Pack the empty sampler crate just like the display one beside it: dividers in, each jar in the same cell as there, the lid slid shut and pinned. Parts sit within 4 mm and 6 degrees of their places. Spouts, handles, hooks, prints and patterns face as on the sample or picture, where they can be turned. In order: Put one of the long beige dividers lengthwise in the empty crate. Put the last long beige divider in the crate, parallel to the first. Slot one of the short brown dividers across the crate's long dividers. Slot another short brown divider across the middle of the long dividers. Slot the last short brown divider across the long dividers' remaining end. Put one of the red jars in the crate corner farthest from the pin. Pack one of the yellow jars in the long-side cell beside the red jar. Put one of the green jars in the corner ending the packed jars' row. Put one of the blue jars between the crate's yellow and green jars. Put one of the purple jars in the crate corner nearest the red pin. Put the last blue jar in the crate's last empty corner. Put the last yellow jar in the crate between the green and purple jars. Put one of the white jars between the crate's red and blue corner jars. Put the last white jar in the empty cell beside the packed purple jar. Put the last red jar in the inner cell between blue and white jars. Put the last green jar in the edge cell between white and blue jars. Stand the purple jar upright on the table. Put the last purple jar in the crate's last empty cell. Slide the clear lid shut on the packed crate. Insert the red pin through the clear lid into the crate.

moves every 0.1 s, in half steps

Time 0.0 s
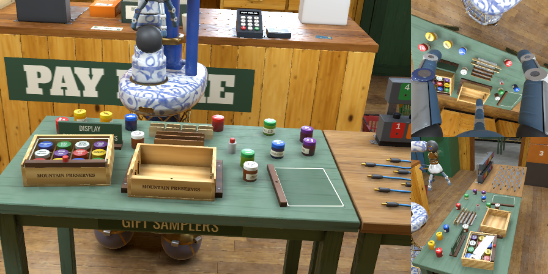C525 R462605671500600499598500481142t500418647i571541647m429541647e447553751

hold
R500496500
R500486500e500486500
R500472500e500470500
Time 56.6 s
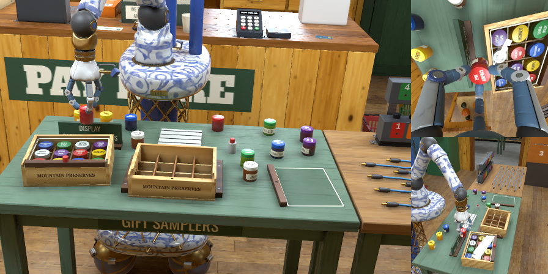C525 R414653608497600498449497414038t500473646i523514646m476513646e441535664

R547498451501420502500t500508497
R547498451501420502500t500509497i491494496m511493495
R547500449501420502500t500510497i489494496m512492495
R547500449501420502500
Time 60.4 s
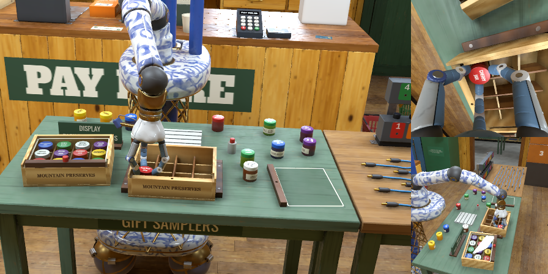C525 R464675556492599493571511570038t500473646i523514646m477513646e449577631

R500506500t500502499i498498499m502498499
Rt500499500i501500500m499500500
Rt500499500i501501500m499501500
Rt500499500i502501500m499501500
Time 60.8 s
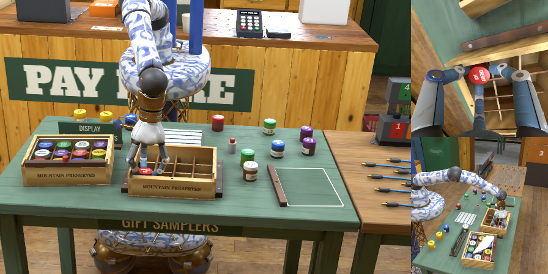C525 R464676556492599493571511570041t500471646i525514646m475514647e449578630

Rt500498500i502502500m498501500
Rt500497500m498501500
R500500500
Rt500497500
R500492500
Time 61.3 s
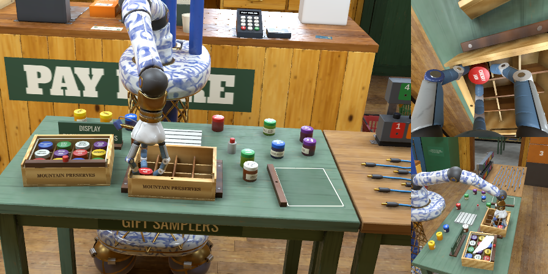C525 R464676556492599493571511570045t500470646i526516646m473515647e449578630

R500482500t500495500i502501500m498501500
R499460503t500495501i503501500m497502500
R494442508500502500500t500497500
R484442522500508500500t500500501
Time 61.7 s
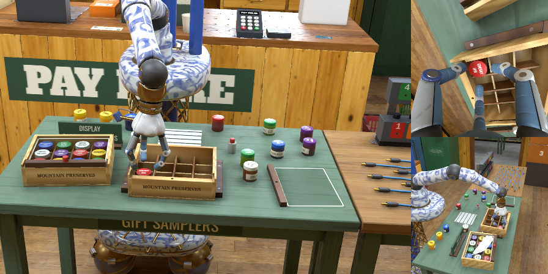C525 R463669556492599492571511569052t500465646i529517646m471516647e449573632

R472456543502512499500t500501500
R454476567501520497500
R440490588499526496500
R432498602501530496500
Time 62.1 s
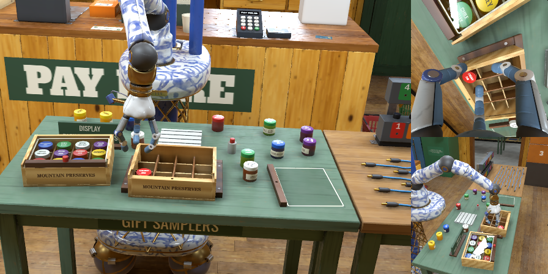C525 R454663569492599493580511559052t500466647i529517646m470517647e442558641

R427498607501532497500
R426498610501532497500
R426498612503532497500
R426500610503534497500
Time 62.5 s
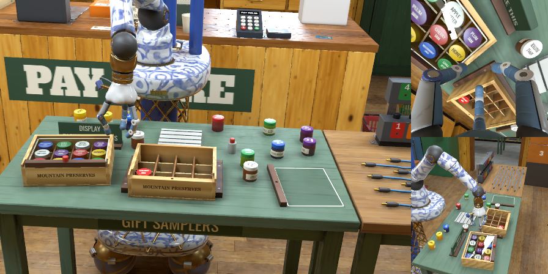C525 R439662592493600494592509539052t500466646i529517646m470517647e435544654

R426500610503534495500
R426500610503532495500
R426500610503532497500
R428500609503532497500
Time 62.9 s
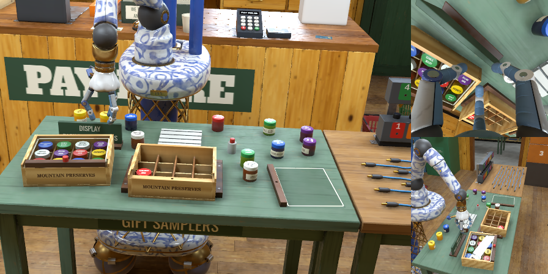C525 R424663616495600496599505516052t500466646i529517646m470517647e430536668

R428498609503532497500
R425498608503532497500
R427500607503532495500
R430508604503532495500
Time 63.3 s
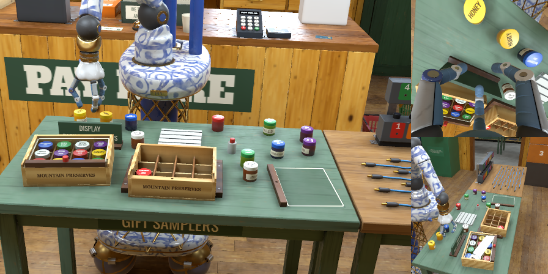C525 R408663639498600498600502492052t500466646i529517646m470517647e425531681

R435516598503530497500
R446520580503524497500
R460522559504516499500
R475518535502510499500
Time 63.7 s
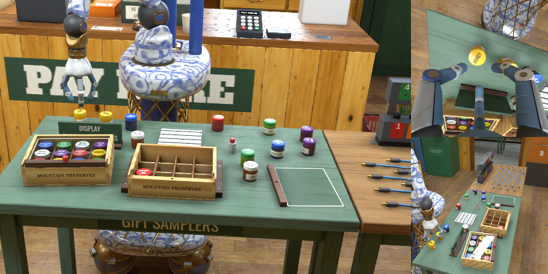C525 R397666655500600499597500476052t500466646i529517646m470517647e418532687

R488510516
R495502506
hold
R500500500
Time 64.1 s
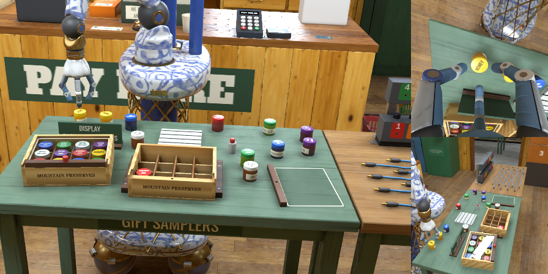C525 R395668659500600500596500473052t500466646i529517646m470517647e416532688

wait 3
R500500500
R499502503502502499500
R499510503
R499518503
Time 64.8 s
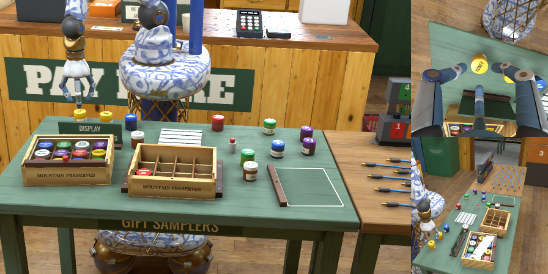C525 R395669659500600501596500472052t500466646i529517646m470517647e416533687

R499526503
R501532502
R500532500
R500528500t500503500i498499500m503499500
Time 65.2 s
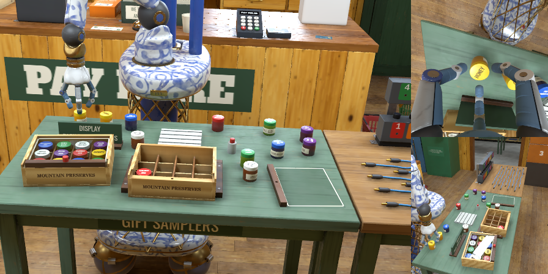C525 R395675659501600501596500472052t500466646i529517646m470517647e412537683

R501520502t500505500i496498500m505498500
R500510500
R502504499t500505500i496498500m504497500
Rt500501500i499500500m501499500
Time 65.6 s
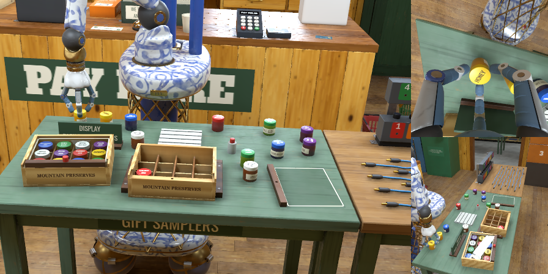C525 R395678659500600501596500472042t500471646i525515646m475515647e410539681

Rt500506498i493496498m508495497
Rt500511496i486492495m515491494
R500498500t500514495i483490492m518490492
R500492500i485491493m516491493
R500482500t500511496i486492494m514492494
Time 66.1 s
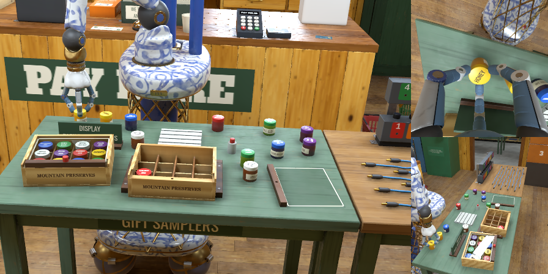C525 R395678659500600501596500472037t500473646i523513646m477513646e411538681

R506460492500504500500t500510496i488493494m513492494
R513436481500508500500t500509497i489494495m512493495
R530414461500514500500m511493495
R546406439500520500500t500508497i489494496
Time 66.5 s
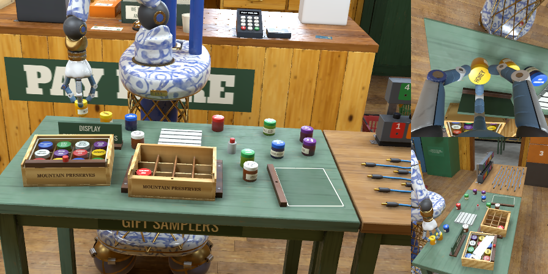C525 R397668657500600501595500468037t500473646i523513646m477513646e420531687

R562414417500528500500
R573434406500534500500i490494496
R579460397499536498500
R580482395497538499500
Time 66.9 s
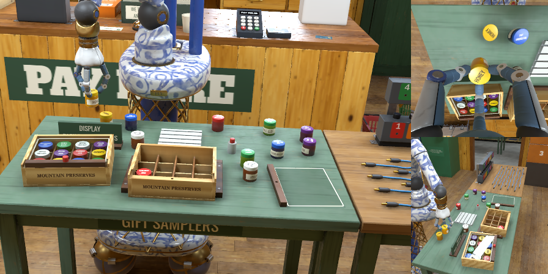C525 R413651636500600500584500446037t500473646i523513646m477513646e433527685

R580496395497538499500
R582500394499538498500
R582502394500538500500
R580502395498536501500
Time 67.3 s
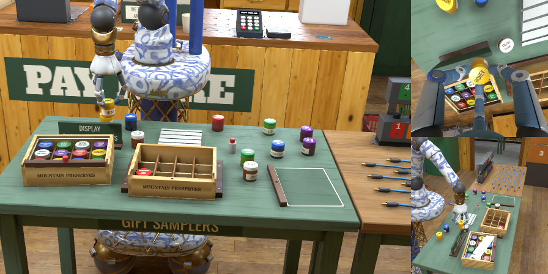C525 R430651614500600500566500425037t500473646i523513646m477513646e437531672

R580502395497536499500
R580500395497538499500
R580500395497538499500
R581500397497538499500
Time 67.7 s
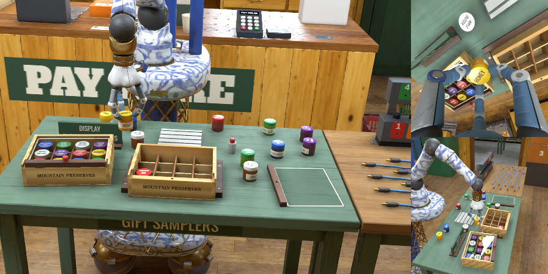C525 R447651592500600500543500410037t500473646i523513646m477513646e445539657

R581502397498538501500
R580504395496538501500
R578512395496536499500
R574522401497534499500
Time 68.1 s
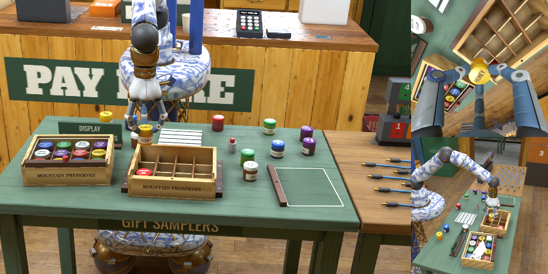C525 R464651570500600499517499401037t500473646i523513646m477513646e455553643

R562530417497530499500
R548532434496524499500
R530524457496514499500
R516516476498508501500
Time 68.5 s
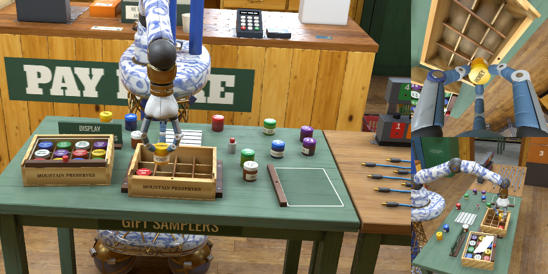C525 R475657556500600498499498400037t500473646i523513646m477513646e463570634

hold
R499502496
hold
hold
hold
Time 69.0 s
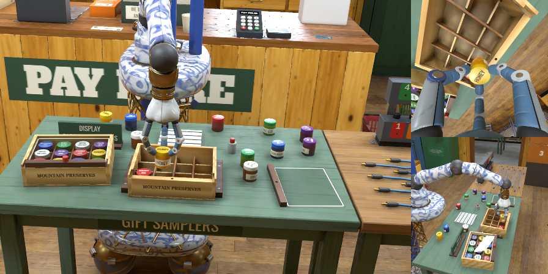C525 R476658554500600498498498400037t500473646i523513646m477513646e464572633

hold
R500502500499500498500
R500514500
R500530500499500498500
R500546500
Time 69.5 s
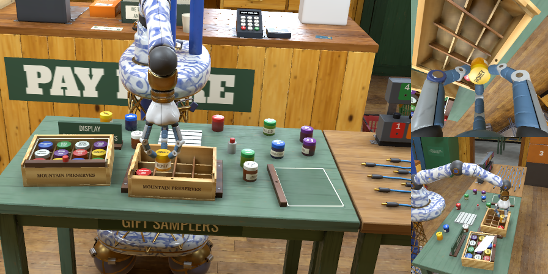C525 R476662554501600498498498400037t500473646i523513646m477513646e463574632

R500554500
R498552501
R498546501
R499536503
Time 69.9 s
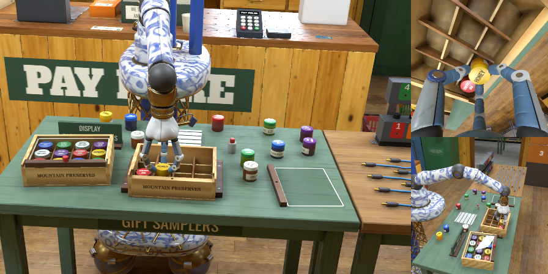C525 R476673554501600498498498400037t500473646i523513646m477513646e463579630

R500524500t500507497i492495497m508495497
R500514500t500502499i497498499m503498499
R500508500t500499500i501500500m499500500
Rt500499500i501501500m499501500
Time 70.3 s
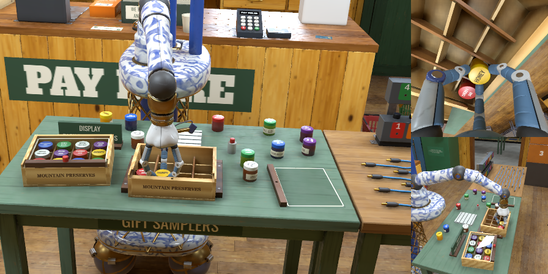C525 R476676554501600497498497400039t500472646i524514646m476513646e464581630

Rt500498500i501501500m498501500
Rt500498500i502501500m498501500
Rt500498500
Ri502501500m498501500
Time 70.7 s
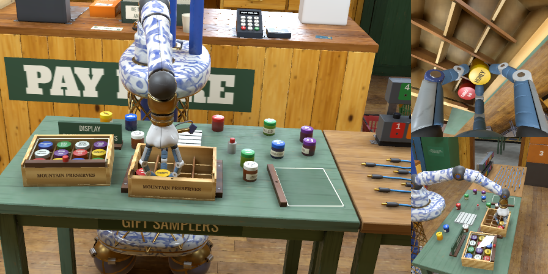C525 R476677554501600497498497400043t500470646i526515646m475514646e464581630

Ri501501500
Rm498501500
hold
R500494500
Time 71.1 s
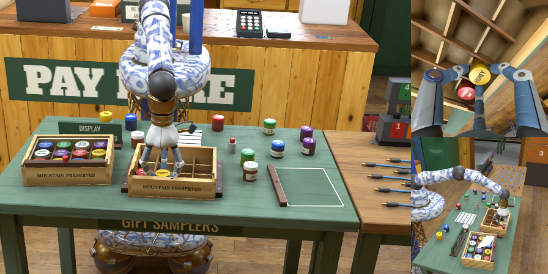C525 R476677554501600497498497400045t500469646i527515646m474515646e464581630

R500486500
R500474500t500498500i502501500m497502500
R503458501t500497500i502501500
R511458509500494500500
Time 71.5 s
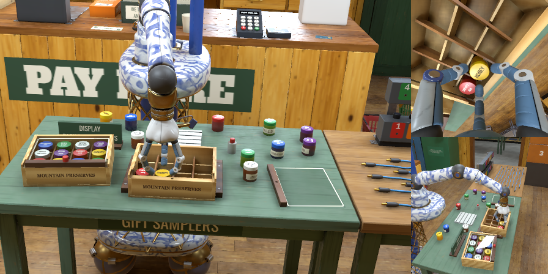C525 R476671554501600497498497400049t500467646i528516646m471516646e463578631

R526472521500484500500i501501501m499501501
R545488536500472500500i501501501
R568494554500460500500
R586496567500448500500
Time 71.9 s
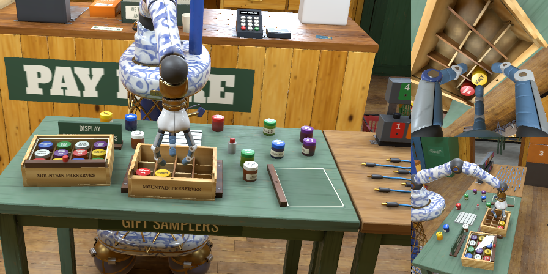C525 R485668561502600497517497401052t500466646i529517647m470517647e466569634

R596498579500440500500e526456528
R601500581500438500500e527464527
R604498582500438500500e533470525
R604498582501438502500
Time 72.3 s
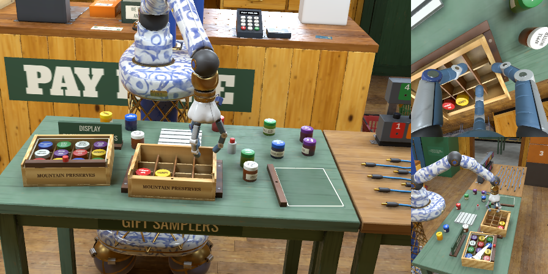C525 R503668576502600497553496415052t500466646i529517647m470517647e473561640

R604500582500438500500
R603500581502438499500
R601498581502438499500
R601500581501438502500
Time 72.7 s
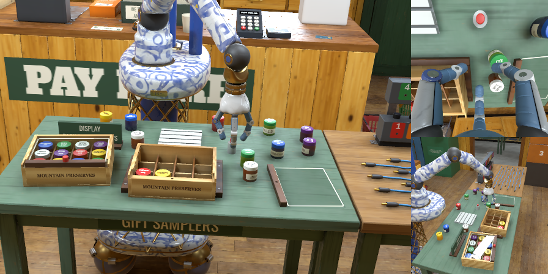C525 R526668593502600498585497448052t500466646i529517647m470517647e482558645

R604500582500438500500
R604500582500438500500
R601498581500438500500
R603498581501438502500
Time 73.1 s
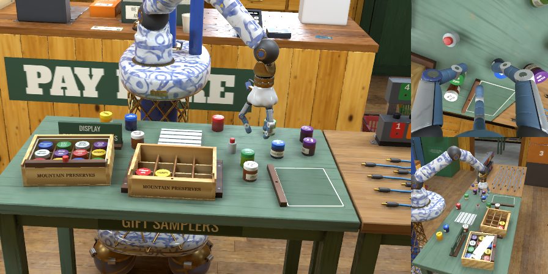C525 R550668613502600499600498497052t500466646i529517647m470517647e492559649

R603500581500438500500
R603500581500438500500
R603498581500438500500
R598500578500440500500
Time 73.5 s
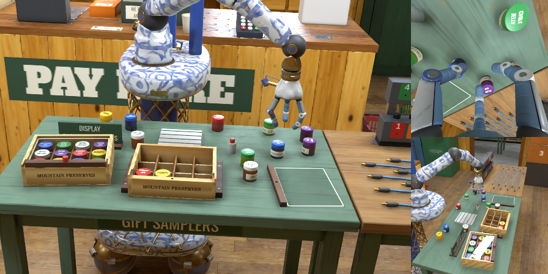C525 R572667630501600500591499542052t500466646i529517647m470517647e505566654

R590502572500444500500
R573502559500456500500
R553502542500468500500
R533502525500480500500
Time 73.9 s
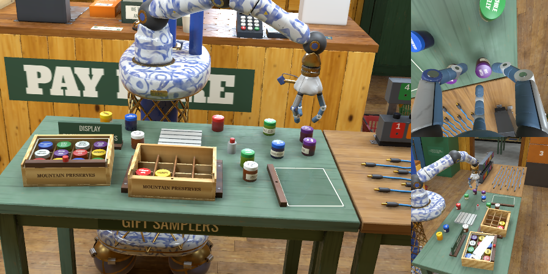C525 R588668642500600500572500569052t500466646i529517647m470517647e515574660

R516500512
hold
hold
hold
